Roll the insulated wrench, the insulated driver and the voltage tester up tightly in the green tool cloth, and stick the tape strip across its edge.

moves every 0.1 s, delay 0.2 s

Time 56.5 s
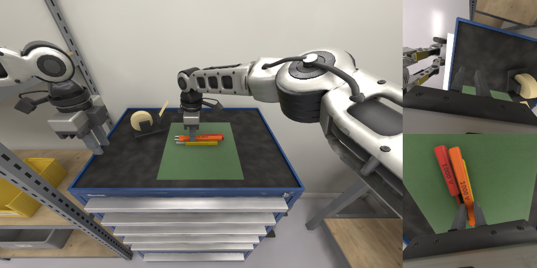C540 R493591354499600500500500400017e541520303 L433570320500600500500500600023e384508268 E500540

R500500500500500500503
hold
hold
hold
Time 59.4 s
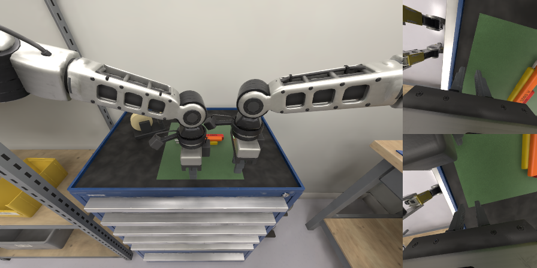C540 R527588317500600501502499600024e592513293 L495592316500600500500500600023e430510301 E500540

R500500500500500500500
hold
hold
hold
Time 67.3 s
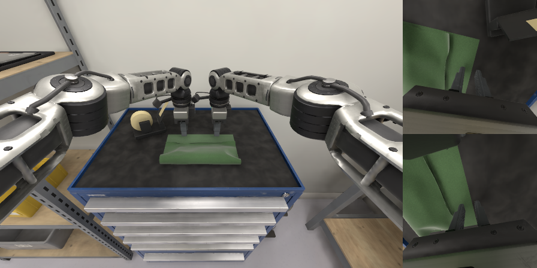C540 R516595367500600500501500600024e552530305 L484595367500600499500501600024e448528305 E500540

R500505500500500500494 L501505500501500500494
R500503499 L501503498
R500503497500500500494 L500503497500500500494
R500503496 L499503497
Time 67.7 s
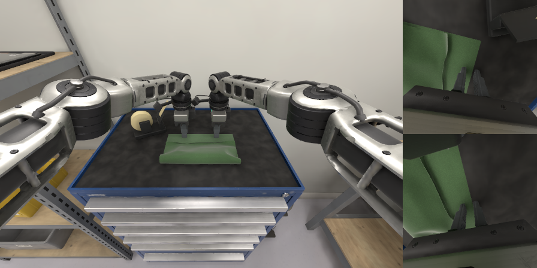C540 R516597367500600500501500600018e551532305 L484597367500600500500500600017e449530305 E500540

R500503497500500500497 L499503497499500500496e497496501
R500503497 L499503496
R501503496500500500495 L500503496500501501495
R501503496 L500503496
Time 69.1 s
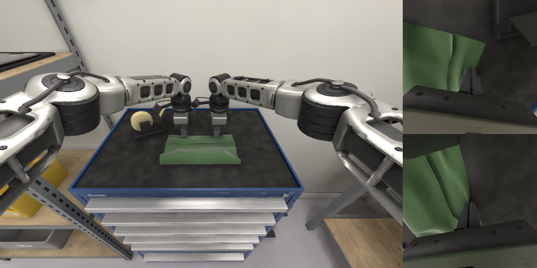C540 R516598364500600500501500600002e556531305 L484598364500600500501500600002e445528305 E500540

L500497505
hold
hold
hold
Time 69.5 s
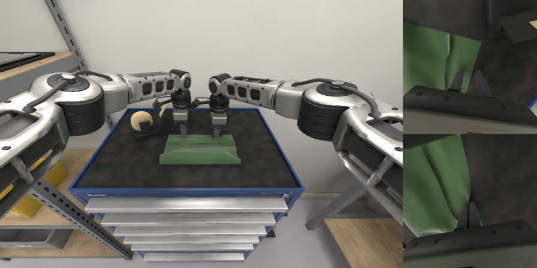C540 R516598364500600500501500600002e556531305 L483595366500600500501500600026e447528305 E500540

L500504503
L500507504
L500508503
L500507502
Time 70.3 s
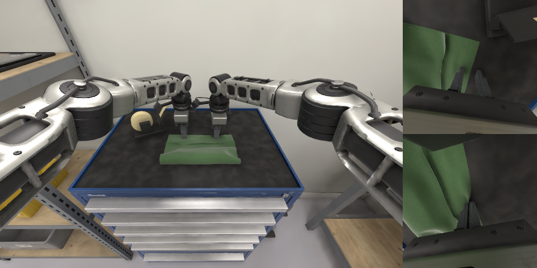C540 R516598364500600500501500600002e556531305 L483598367500600500501500600026e450531305 E500540

L500504497
L500504497500500500495
L500504497
L500504497499500500497
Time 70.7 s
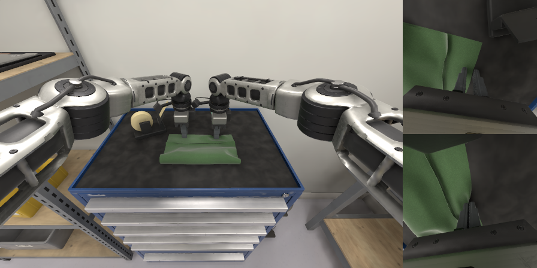C540 R516598364500600500501500600002e556531305 L484598366500600500501500600011e449530305 E500540

L500504496
L499504496500500500495
L499504496
L499504497
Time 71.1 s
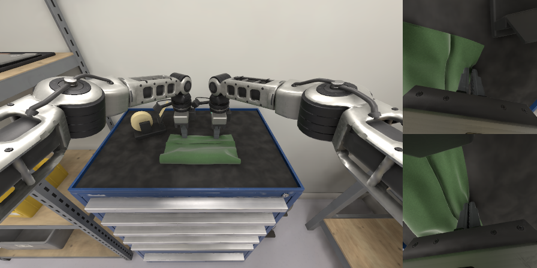C540 R516598364500600500501500600002e556531305 L484598365500600500501500600006e447529305 E500540

hold
hold
R500494497 L499495496
R500483494 L499484493
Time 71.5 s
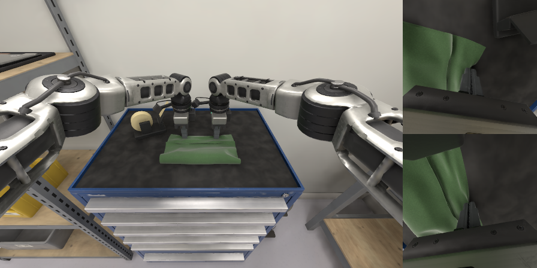C540 R516598364500600500501500600002e556531305 L484598365500600501501499600001e445529305 E500540

R501472489e514476499 L499472489e487476499
R501468484501501499500 L499467485501500500500
R501474483507501499500 L499473484506500500500
R500482485512500500500 L499482485511500500500
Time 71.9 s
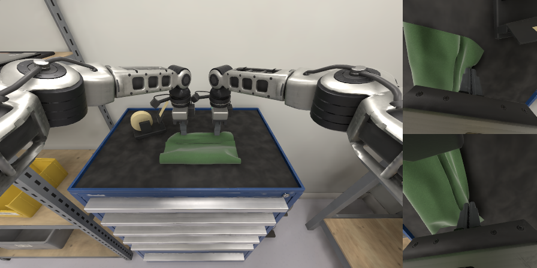C540 R516589360500600501501499600002e560525305 L484589361500600500501500600001e441523304 E500540

R500491491 L499491490509500500500
R500497497503500500500
hold
L500501500
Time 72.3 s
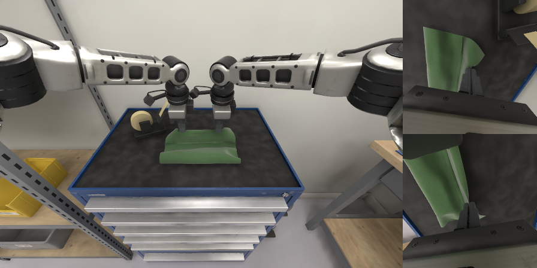C540 R516582355500599512501488599002e570516303 L483582356500599513501487599001e431513302 E500540

hold
R501500499
R501498494506500500500 L499497495506500501500
R500494488514500500500 L499493488514500500500
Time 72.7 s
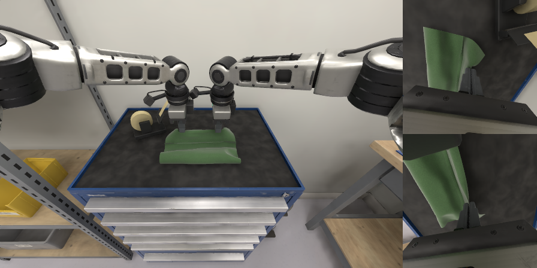C540 R516583355501599513501487599002e570516303 L483583355500599512501488599001e431513302 E500540

R500491482518500499500 L499491482518500500500e480475487
R500493481518500499500e515480490 L499493480519500500500
R501497481518500500500 L500496481518500500500
R501499481518500500500 L500499480518500500500
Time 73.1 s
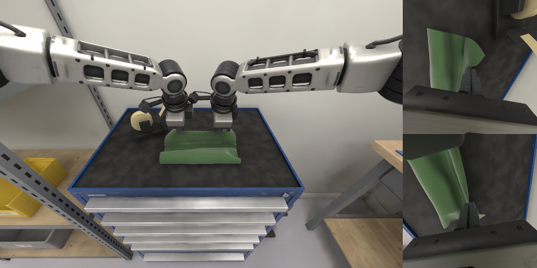C540 R516580350501594533501467594002e576511300 L483580350500595532501468595001e425506298 E500540

R500501481518500500500 L499501480518499500500
R500503481518500499500 L499503480518499500500
R500506482518501499500 L499506482518500500500
R500510483518501500500 L499510483518500500500
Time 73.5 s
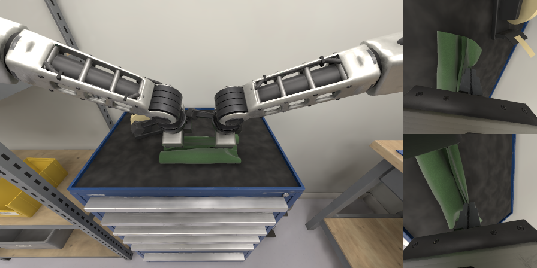C540 R516580341501582557501443582002e580506297 L483579341500583556501444583001e422499294 E500540

R500513485518500500500e485512509 L500513485518500500500
R500514487518500500500e479515510 L500514487518500500500
R500513487513500500500e482516509 L500514487513500499500e509529512
R500512487505500500514 L500513487506500499514e503526508
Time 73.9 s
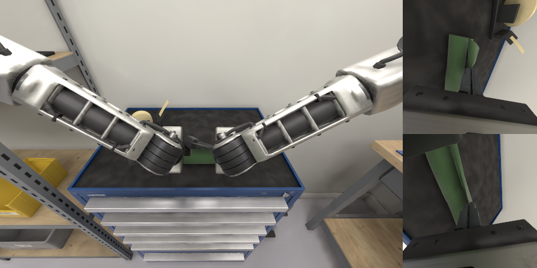C540 R516583335501567575501425567002e576509299 L483583335501567574501426567001e425503297 E500540

R500509490499500500508 L500510490499499500509e500513504
R500507493494500500505 L500507494494500501517e497502500
R500506494489500500500 L500505495489500500500e495495496
R500505495486500500500 L500505495486500500500
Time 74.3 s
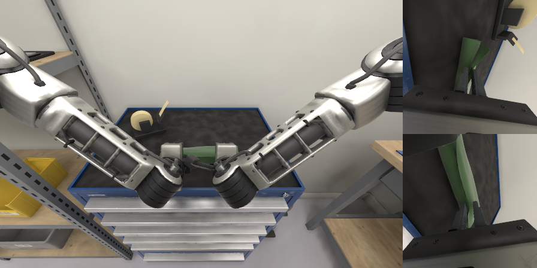C540 R516589329501559581501419559016e571514302 L483589329501560580500420560010e427512301 E500540

R500504494483500500500 L500505494483500500500
R499503494482500500500 L500504494482500500500
R499505493481500500500 L500504493481500500500
R500506494481500500500 L500506493481500500500
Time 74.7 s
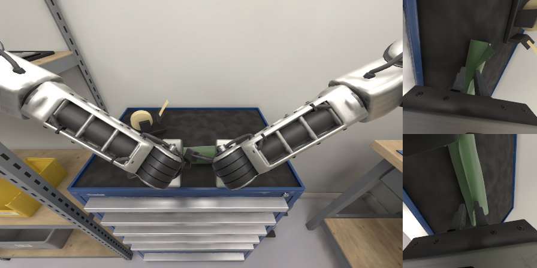C540 R516590327501575566501434575020e575512300 L483591327501576565500435576020e424509299 E500540

R500507495481500501500 L500508495481500500500
R500508496481500501500 L500508496481500500500
R500504493482500500500 L500503494482500500500
R500498490484500500500e502497499 L500498490484500500500
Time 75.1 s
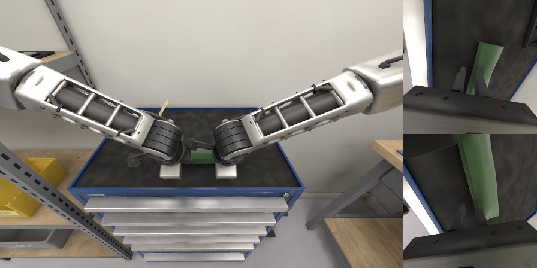C540 R516593325501589545501455589020e579511299 L483593325500589545501455589020e421507297 E500540

R500496492489500500500 L500496491490500500500
R500498497 L500498496496500500500
hold
hold
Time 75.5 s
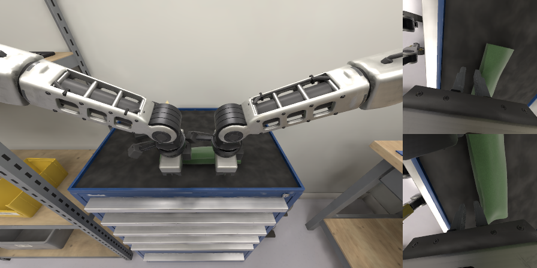C540 R515593321501597524501476597020e580511298 L483593321501597524501476597020e419508297 E500540

R501485499499500500500 L499488500
R505470499497500500505 L497475500499500501500
R520462499493500500500 L486467499497500500500e484484486
R537464499489500500500 L472468499494500500505e471486480
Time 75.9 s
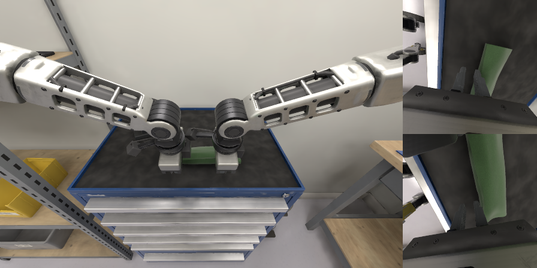C540 R516589321501597522501478597020e581510298 L483590321500597523501477597020e419507296 E500540

R550471499488499500500 L459475499492500500500e463494476
R555478498488499500500 L451484499491500500500e460502474
R553483499490500500500 L447489498491499500500e462506473
R546485500494500500503 L447489499492499501500
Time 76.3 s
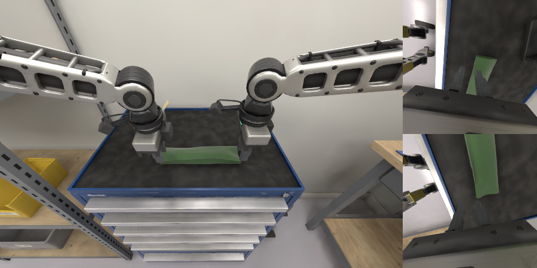C540 R533575321500600508500492600025e595505290 L469578321500599514501486599025e407502288 E500540

R528492500 L447489499492500501500
R510498500499500499496 L448490499493500501503
L452491500495499501500
L460492500498499501497e484504479
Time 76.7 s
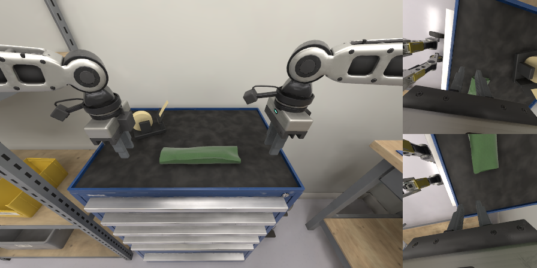C540 R548570320499600500500500600028e607507280 L447573320501600503500497600025e392505276 E500540

L478495500
L493498500
hold
L500500501500500500500
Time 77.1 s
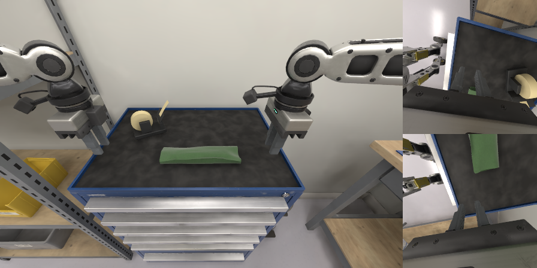C540 R548570320500600500500500600024e607507280 L433570320500600500499500600024e384507268 E500540

hold
hold
B500500496
B500500484
B500500467
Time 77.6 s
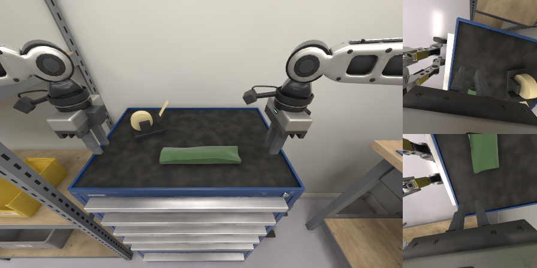C540 R548570320500600500500500600024e607507280 L433570320500600500499500600024e384507268 E500540

R501500500 L502500500 B500500451
R502500500 L502500501 B500500439
L501500501500501500500 B500500433
B500500433
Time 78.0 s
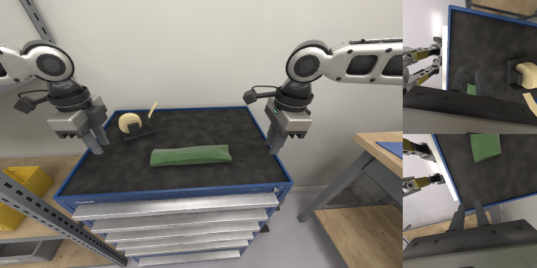C540 R548570320501600500500500600024e607507280 L433570320500600500499500600024e385507268 E500540

R500500499 B500500438
B500500448
B500500462
R499500501 B500500479
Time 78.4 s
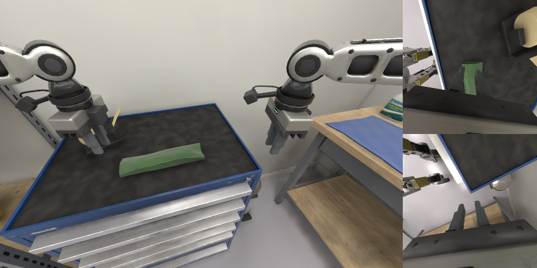C540 R548570320500600500500500600024e607507280 L433570320500600500500500600024e385507268 E500540

L499500499
R498500500
hold
L500500500
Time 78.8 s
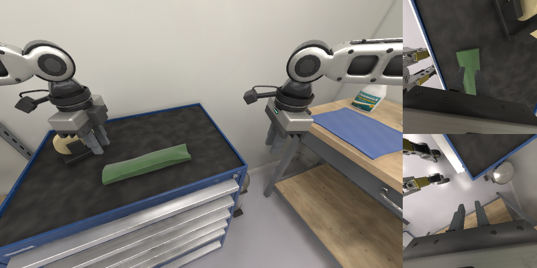C540 R548570321500600500500500600024e607507280 L433570320500600500500500600024e385507268 E500540

hold
hold
hold
L496492511499503500500
L490484522498507501500
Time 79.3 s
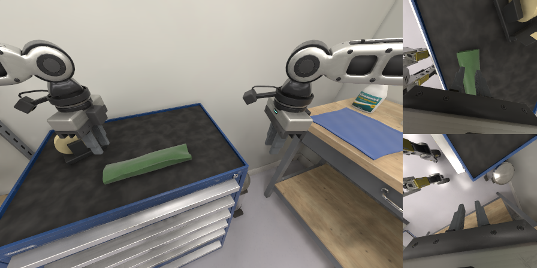C540 R548570320500600500500500600024e607507280 L433570320500600500500500600024e384508268 E500540

L485477533495518504500
L481474539493529507504
L479479545492534509500e535489533
L477488549493535510500e539494535
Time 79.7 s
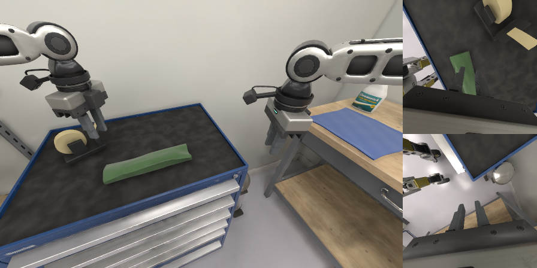C540 R548570320500600500500500600024e607507280 L428563331496600495519506598024e389506272 E500540

L476501551494535511497e538504533
L477512549496531511500e536512531
L481515540499519507500e528515524
L486512530500507503500e524514518
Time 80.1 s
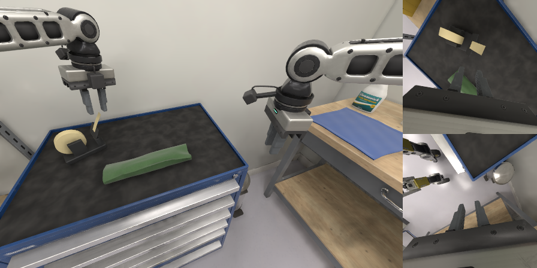C540 R548570320500600500500500600024e607507280 L419559351478597491562521576025e404504287 E500540

L492507517501502501500
hold
hold
hold
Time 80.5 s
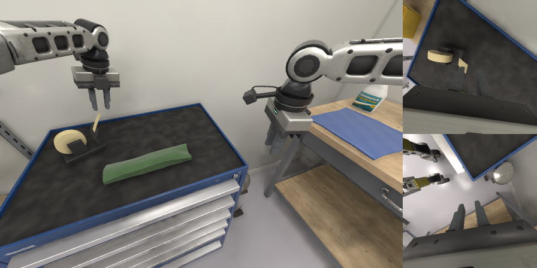C540 R548570320500600500500500600024e607507280 L414564362474596493570524568025e414509295 E500540

L496506501500499500500
L493512501
L492515498
L493514495
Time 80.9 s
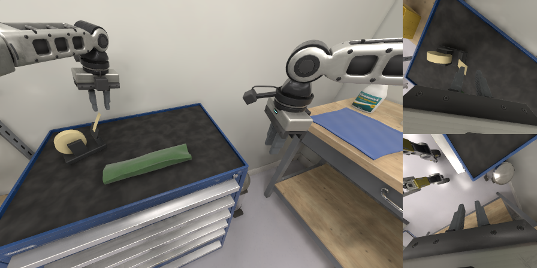C540 R548570320500600500500500600024e607507280 L413565362473596493569524568025e414510295 E500540

L495508495
hold
hold
L501500501500500500487
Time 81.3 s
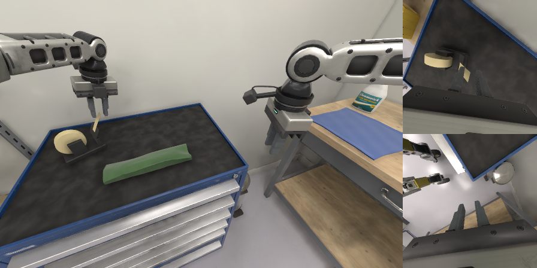C540 R548570320500600500500500600024e607507280 L410570361473596493569524568025e411512294 E500540

hold
L500500500
hold
L500500500500500500488
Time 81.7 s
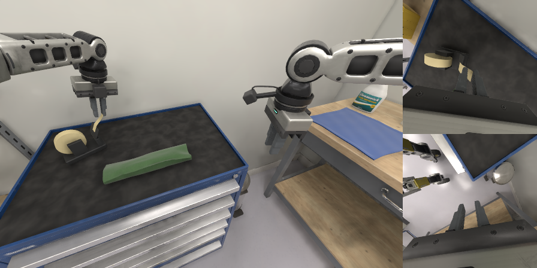C540 R548570320500600500500500600024e607507280 L411570361473596493569524568012e411512294 E500540

hold
hold
hold
L499498498501500499500
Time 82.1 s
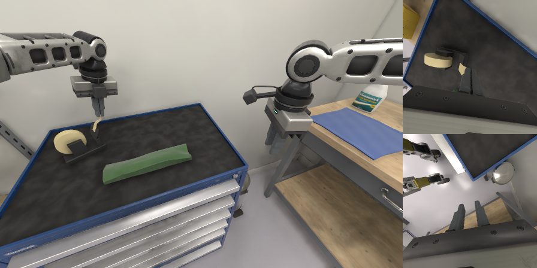C540 R548570320500600500500500600024e607507280 L411570361473596493569524568001e411512294 E500540

L498496497503500498500
L496494496503500497500
L495493495503500497500
L494492494503500497500
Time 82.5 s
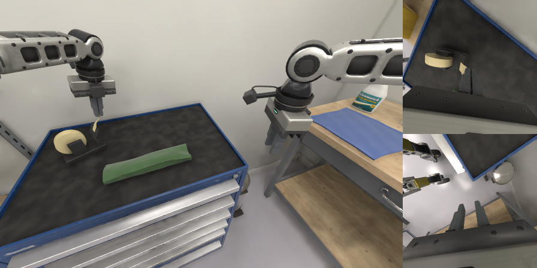C540 R548570320500600500500500600024e607507280 L410569360475597495569522569001e409511293 E500540

L494491494503500497500
L494490494503500497500
L496487494503500497500
L502482492
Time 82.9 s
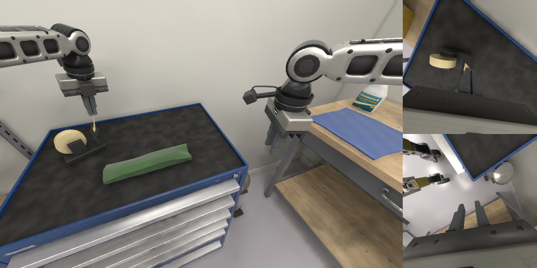C540 R548570320500600500500500600024e607507280 L407566357479598500570515570001e403509288 E500540

L510476490500499499500
L519472486501495498500e498484491
L524475482503491497500e494484487
L528484478505487495500e490489485
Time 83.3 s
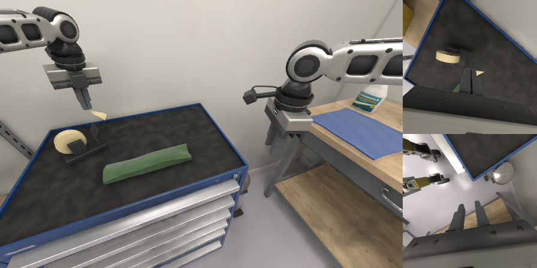C540 R548570320500600500500500600024e607507280 L409557354482598502570511571001e399506284 E500540

L531492477506484494500
L533498477507482495500
L534502477508482495500
L533504477508482495500
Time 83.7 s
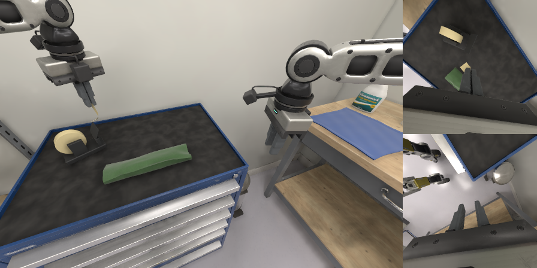C540 R548570320500600500500500600024e607507280 L422551345488599507554501584001e395501278 E500540

L532504476508482496500e495495491
L532504477508482497500e499492493
L533505477508482497500e502491497
L532505477509482497500e505491500
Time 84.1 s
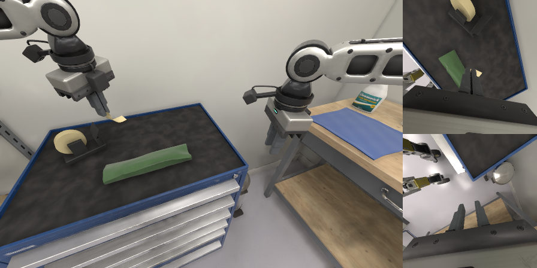C540 R548570320500600500500500600024e607507280 L436552335490598517530487594001e392500273 E500540

L531506477509482498500e509490503
L530510477509482499500e514489507
L529512477509482500500e519487511
L527515478509482500500e525486514
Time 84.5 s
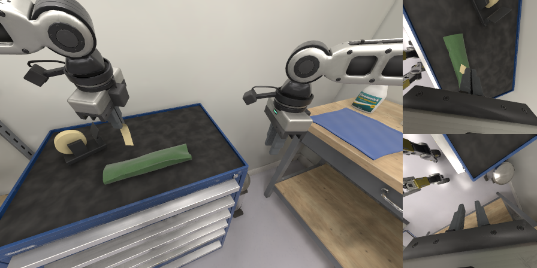C540 R548570320500600500500500600024e607507280 L450555325487595527504473596001e394496273 E500540

L527517478509482500500
L526520478508482501500
L524522479508484502500
L522526482505490501500
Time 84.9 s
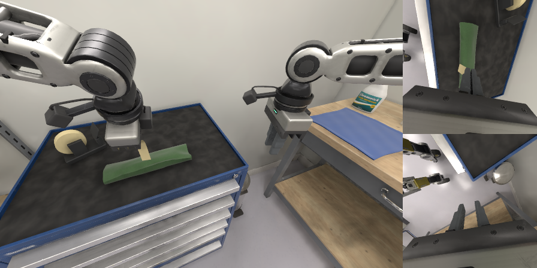C540 R548570320500600500500500600024e607507280 L462562315478591536480460589001e405490279 E500540

L518530486
L510531494
L504528501e513511512
L501516502
